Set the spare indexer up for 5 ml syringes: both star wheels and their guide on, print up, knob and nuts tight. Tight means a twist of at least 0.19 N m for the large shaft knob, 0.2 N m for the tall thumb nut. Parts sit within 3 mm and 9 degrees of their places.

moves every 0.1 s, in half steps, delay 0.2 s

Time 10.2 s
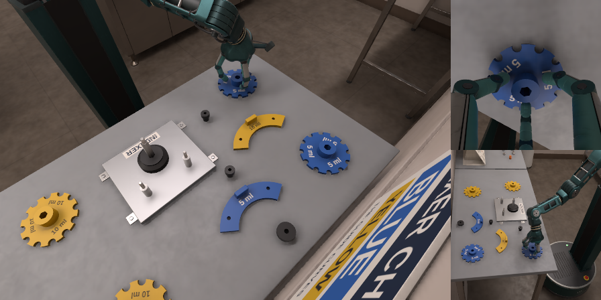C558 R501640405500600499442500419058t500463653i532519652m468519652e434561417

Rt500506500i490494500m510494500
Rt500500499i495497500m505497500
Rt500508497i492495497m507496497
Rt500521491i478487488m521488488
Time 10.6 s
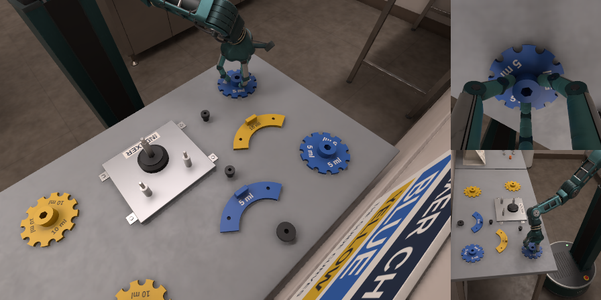C558 R501639405500600499442500419041t500472653i525515653m475514653e434561417

Rt500530485i466480477m533481478
R500498500t500532483i463478474m536479474
R500488500i463478474m536479474
R500474498t500532483i462478473m537479474
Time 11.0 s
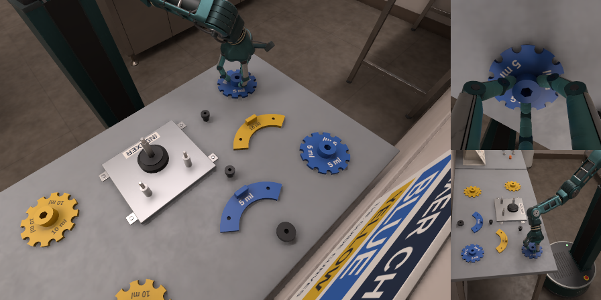C558 R501640405500600499442500419037t500474652i524514652m477513652e434561417

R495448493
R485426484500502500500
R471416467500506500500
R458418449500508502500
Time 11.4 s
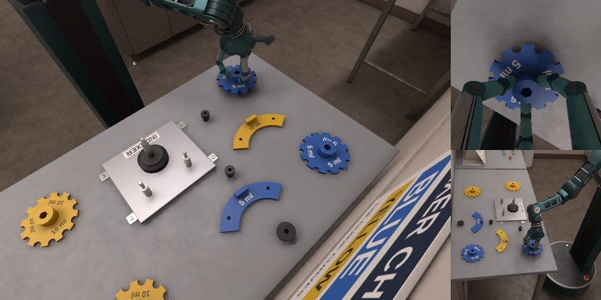C558 R500632404500600499442500419037t500474652i524514652m477513652e432563417

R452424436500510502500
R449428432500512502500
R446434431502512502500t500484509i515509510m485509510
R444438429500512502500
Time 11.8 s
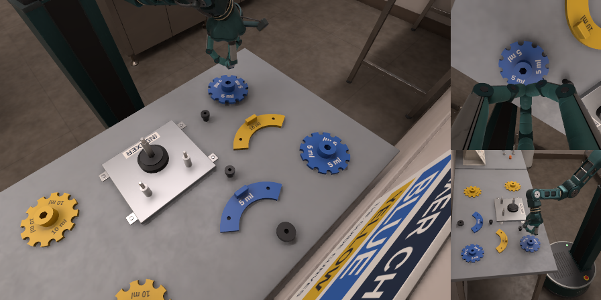C558 R492615393500600499437500422000t500493644i505503643m495503643e425566415

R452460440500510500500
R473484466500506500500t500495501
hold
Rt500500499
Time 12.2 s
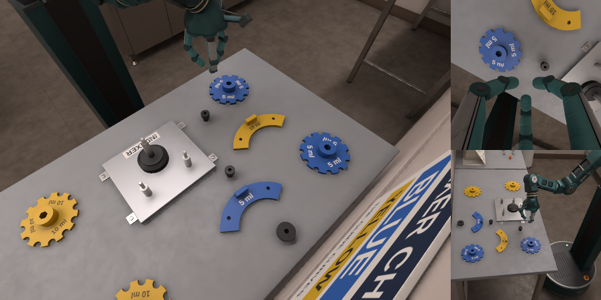C558 R482605380501600500431501427028t500478653i519511652m481511652e421566408

Rt500499500
R502502502t500496500i503501500m497502500
R503508506t500491500i507504500m493504500
R511518516t500487500i512507500m488507500
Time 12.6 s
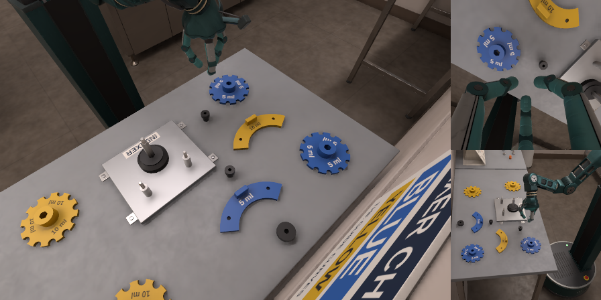C558 R482605380500600500431500428030t500477652i520512653m480512652e421566408

R525538538
R539552558
R547560569i502501500m498501500
R547562567
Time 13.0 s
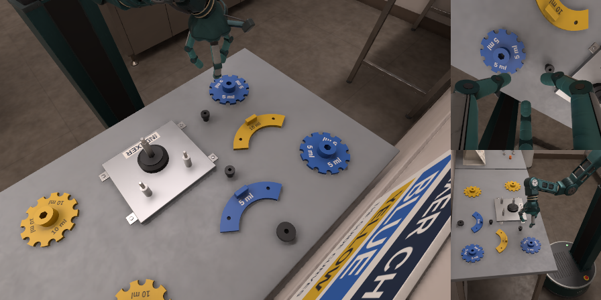C558 R485610385500600500431500428056t500464652i531518653m469518652e421567410

R536562550
R520556531
R508538513
R503522504
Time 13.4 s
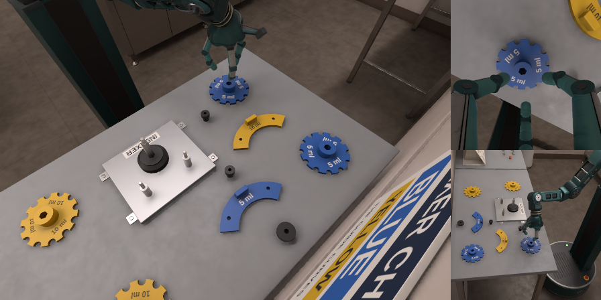C558 R493623397499600500431499428058t500463652i532519653m468519652e424568416

hold
hold
hold
R500508500
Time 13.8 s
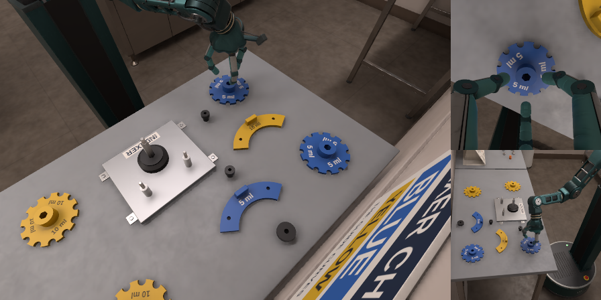C558 R494628398500600500431500428058t500463652i532519653m468519652e424568417

R498518498
R498528498
R498536500
R500544500
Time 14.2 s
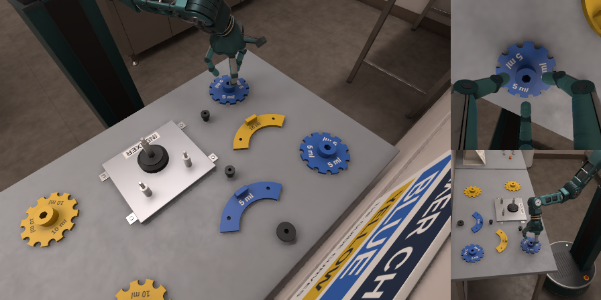C558 R494629398500600500431500428058t500463652i532519653m468519652e424568417

R500546500
R500530500
R500512500
hold
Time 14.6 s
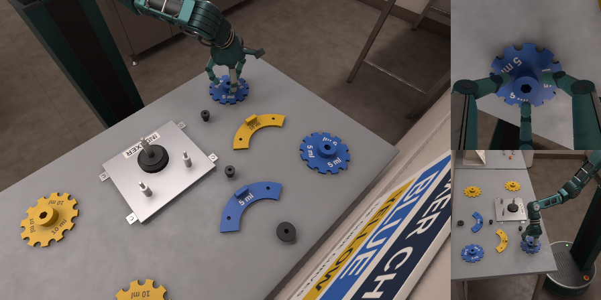C558 R494638398500600500431500428058t500463652i532519653m468519652e425567417

Rt500502500i497498500m502499500
Rt500508500i492496500m507496500
Rt500511500i489494500m510494500
Ri493496500m507496500
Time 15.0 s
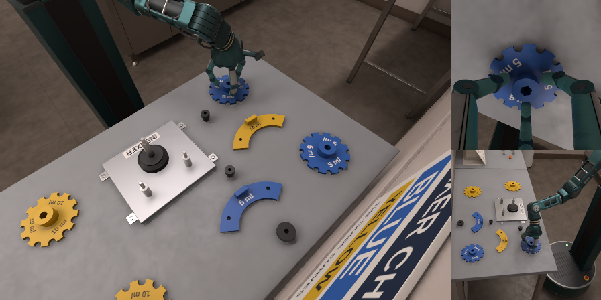C558 R494639398500600500431500428057t500463652i532518653m468518652e425567416

Rt500507498i489494496m510494496
Rt500518491i475486486m523487487
R500498500t500522489i471483482m527484484
R500488500t500523489i470483482m527484484
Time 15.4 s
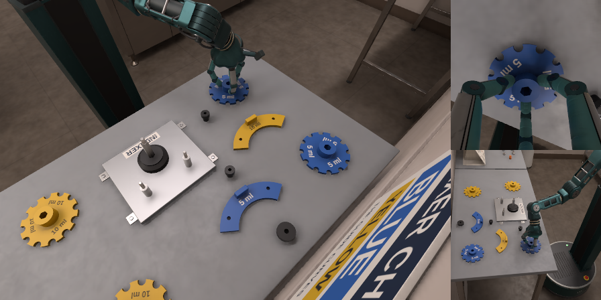C558 R494639398500600500431500428039t500472652i525514653m476514652e425567416

R500474498t500525487i467481478m530483481
R495448493t500528485i464479475m533481478
R487426482500502500500t500529484i463478473m534480476
R473416462500504500500
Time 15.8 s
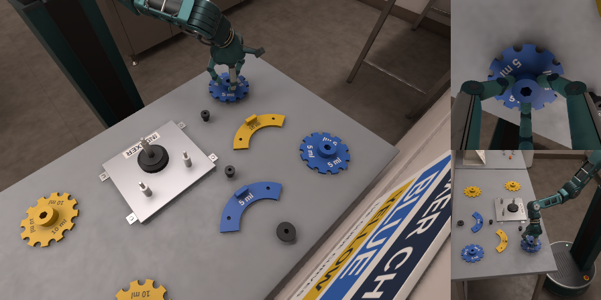C558 R494637398500600500431500428037t500473651i524514652m477513651e424567417

R460418446500506502500
R452422436502508502500
R449426432502508502500
R446432429500508502500
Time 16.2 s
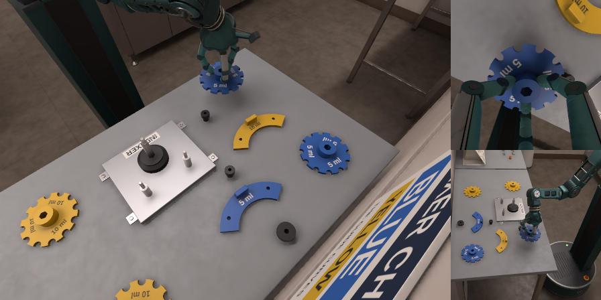C558 R488619390500600500429500430037t500473651i524514652m478513651e421569415

R446438427498510502500
R443456421500510500500
R438476416500510500500
R435492414500510502500
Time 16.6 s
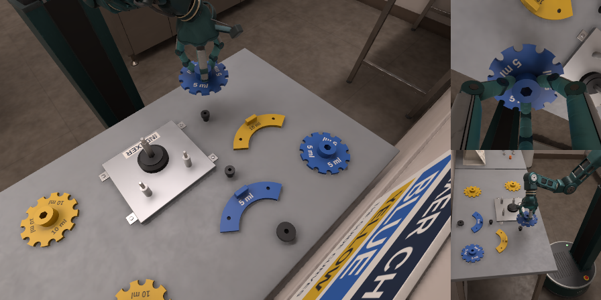C558 R476605375500600500424500435037t500473651i524514652m478513651e418568408

R435498414500510502500
R435500414500510500500
R435500414500510500500i463477473m534481477
R435498414498510500500
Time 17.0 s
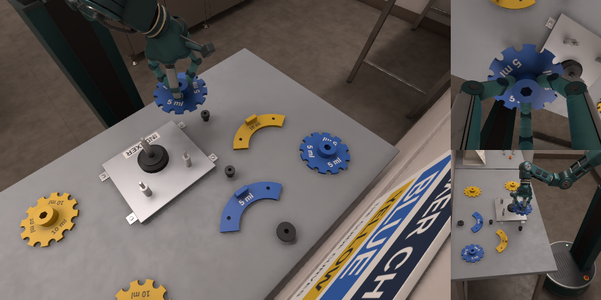C558 R463604357500600501420501440037t500473651i524514652m478513651e413565399

R436500416498510500500
R441506421498508500500i463477472m534481477
R449514432500506500500
R465518454
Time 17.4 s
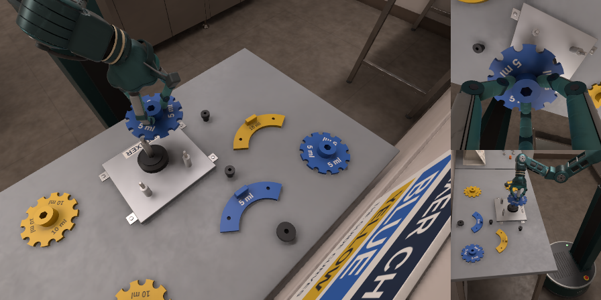C558 R450604339501600500416501446037t500473651i524514652m478513651e407561389

R481518475498502502500
R492512491
Ri463477472m534481477
Ri463477472m534481477
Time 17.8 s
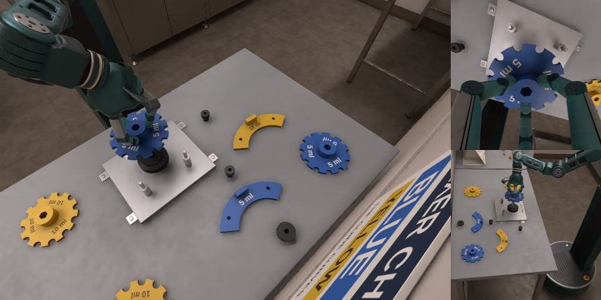C558 R443608330500600501414500448037t500473651i524514652m478513651e405556382

Ri463477472m534481477
Ri463477472m534481477
R502502500500502498500i463477472m534481477
R502504500i463477472m534481477
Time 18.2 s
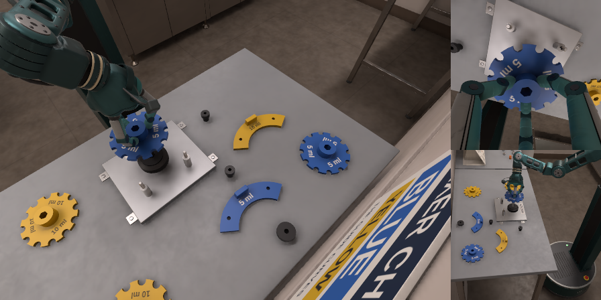C558 R443608330500600500414500448037t500473651i524514652m478513651e404556382

R502508502498502498500i463477472m534481477
R500512502i463477472m534481477
R500520502i463477472m534481477
R500526500i463477472m534481477
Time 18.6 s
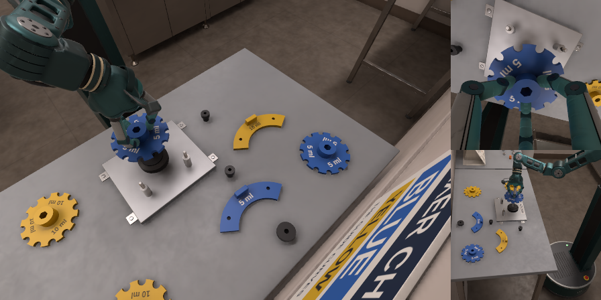C558 R444609330501600499414500449037t500473651i524514652m478513651e404557383

R500528500i463477472m534481478
R500524500i463476472m534481478
R500520500i463476472m534481478
R500518500i463476472m534481478
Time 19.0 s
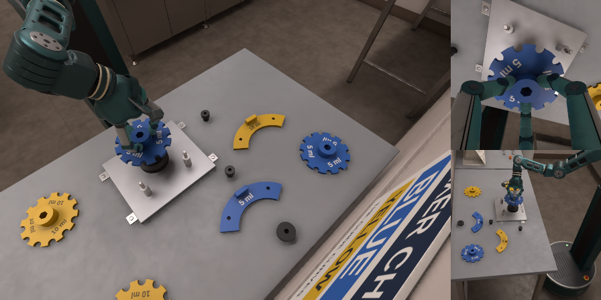C558 R444615330501600499414500449037t500473651i524514652m478513651e404557384

R500516500i463476472m534482478
R500518500i463476472m534482478
R500518500i463476472m534482478
R500520500i463476472m534482478
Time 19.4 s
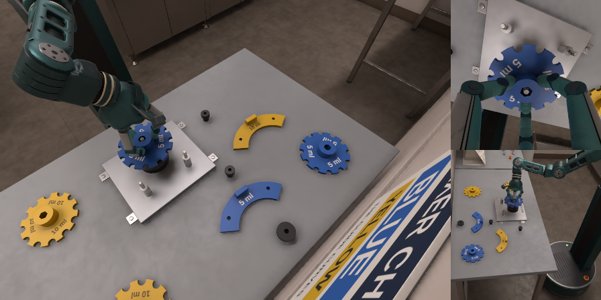C558 R444618330501600499414500449037t500473651i524514652m478513651e404557383

R500524500i463476472m534482478
R500530502i463476472m534482478
R500536502i463476472m534482478
R500538500i463476472m534482478
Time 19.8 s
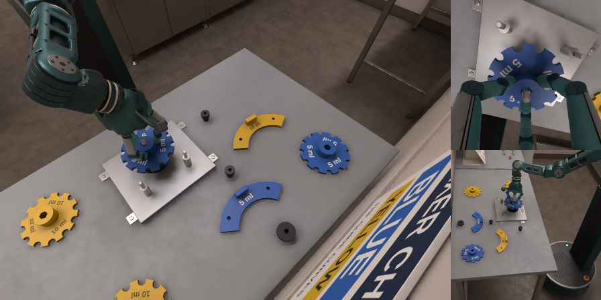C558 R443624330501600499414500449037t500473651i524514652m478513651e404557383

R500526500i463476472m534482478
Ri463476472m534482478
Ri463476472m534482478
Ri463476472m534482478
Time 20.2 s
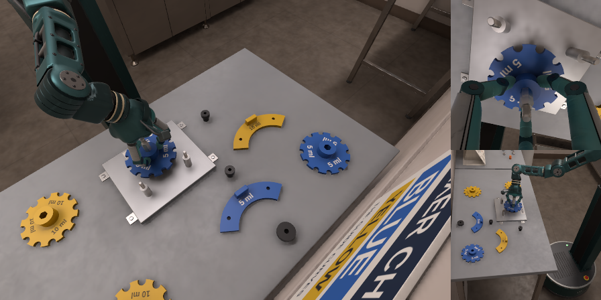C558 R444630330501600499414500449037t500473651i524514652m478513651e405555381

Rt500522489i471481481m527486485
Rt500508497i489493495m510495496
R500500500t500499500i500500501m500500501
Rt500499500i501500500m499500500
R500498500t500499500i501501500m499501500
R502488500t500499499i501501499m499501499
R502472500t500495500i505503500m494503500
R502448502495500497500t500492501i506504500m493504501
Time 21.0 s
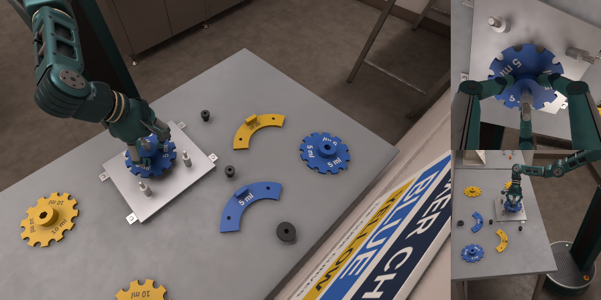C558 R443630330501600499414500449041t500471651i526515653m476514652e405555382

R501434506489502494500t500494501i505503500m494504501
R507448515477502486500
R515472526465504478500
R528492544455506468500
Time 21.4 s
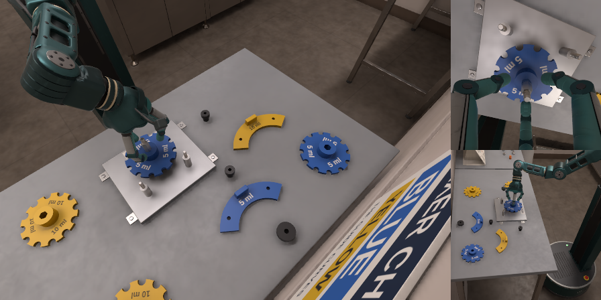C558 R444620330503600495414500450056t500463652i532518652m469518652e403560386

R541500556450508458500
R551502568450508450500
R556502571453508446500
R558502573463504444500
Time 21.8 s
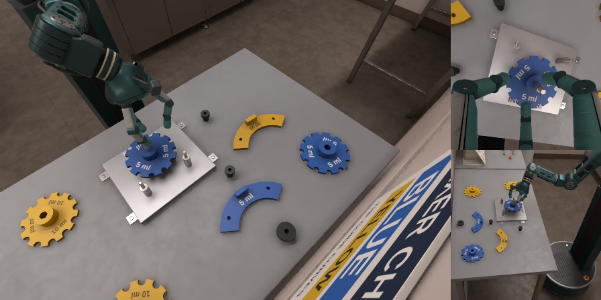C558 R449616336520594471412503452058t500463652i533519652m468519652e396575408

R556504571474502448500
R555504567490502457500
R557504565504502467500
R559502564519500480500
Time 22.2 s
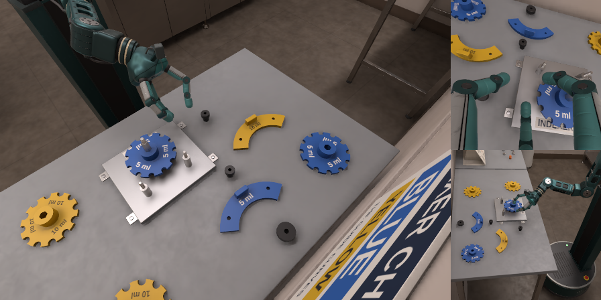C558 R463616352552565444416526452058t500463652i533519652m468519652e386582433

R559500564529498495500
R556498559536498510500
R553498553540500521500
R550496548542502529500
